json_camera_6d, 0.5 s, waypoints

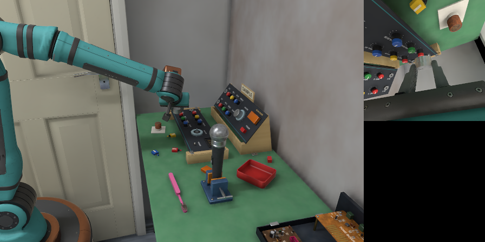R -20 -55 1164, 9 27 96, -99 -4 10, 31. Camera 571, -1 -90 -44
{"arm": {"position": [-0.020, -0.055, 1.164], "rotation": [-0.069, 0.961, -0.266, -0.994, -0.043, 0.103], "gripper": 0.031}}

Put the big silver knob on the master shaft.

{"arm": {"position": [0.055, 0.002, 1.092], "rotation": [-0.153, 0.954, -0.259, -0.971, -0.096, 0.220], "gripper": 0.000}}
